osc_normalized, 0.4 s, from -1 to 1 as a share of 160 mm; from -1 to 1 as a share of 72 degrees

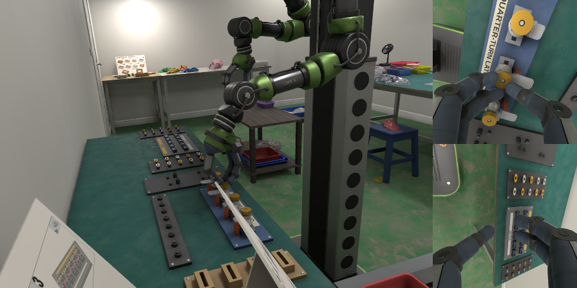R 224 -198 249, 47 7 -88, 87 12 48, 26, tips 0 -22 145, 12 21 147, -12 21 147. L 438 238 75, -2 0 -100, 99 17 -2, 5, tips 0 9 142, 12 -17 146, -12 -8 144. Base. Camera 707 1006 450, -30 -90 -31, -94 33 -6

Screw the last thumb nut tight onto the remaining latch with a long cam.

[0.000, 0.000, 0.000, 0.000, 0.000, 0.000, 0.60, 0.000, 0.000, 0.000, 0.000, 0.000, 0.000, 0.000, 0.000, 0.000, 0.002, -0.003, 0.003, 0.000, 0.002, 0.004, 0.43, 0.000, 0.217, 0.059, 0.000, -0.191, 0.041, 0.000, -0.190, 0.044, 0.000, 0.000, 0.000]
